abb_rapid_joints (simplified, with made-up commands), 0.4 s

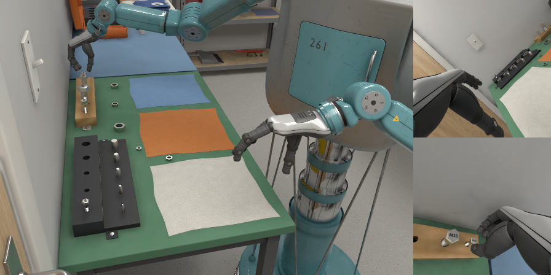R joints 2 50 48 60 27 -61 13, 272 -808 905, 0 0 -100, 43 -90 0, 27, tips 15 26 124, 21 68 126, 4 68 126. L joints 23 27 -47 131 12 -61 24, 407 10 983, 32 -27 -91, -69 59 -42, 96, tips 15 12 123, 21 -106 124, 4 -106 125. Torso joints 364. Base. Camera 971 323 1430, -66 -54 -53, -65 76 4
T_ROB_R: MoveAbsJ [1.6,50.3,47.6,59.6,26.9,-61.3,12.5], v10, fine, tool0;
T_ROB_R: g_MoveTo 27.0;
T_ROB_R: Set_thumb [15.2,25.8,124.4];
T_ROB_R: Set_index [21.5,68.0,125.7];
T_ROB_R: Set_middle [4.2,67.7,125.7];
T_ROB_L: MoveAbsJ [22.6,26.6,-46.9,130.8,12.4,-61.0,23.6], v10, fine, tool0;
T_ROB_L: g_MoveTo 96.0;
T_ROB_L: Set_thumb [15.1,11.9,123.1];
T_ROB_L: Set_index [21.2,-105.6,124.3];
T_ROB_L: Set_middle [4.1,-106.2,125.3];
Set_torso [363.7];
Set_base [0.0,0.0,0.0];

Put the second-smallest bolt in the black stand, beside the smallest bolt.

T_ROB_R: MoveAbsJ [2.3,49.9,46.9,57.9,26.7,-59.6,12.1], v30, fine, tool0;
T_ROB_R: Set_thumb [15.1,25.5,124.4];
T_ROB_R: Set_index [21.4,68.1,125.7];
T_ROB_R: Set_middle [4.9,67.1,125.8];
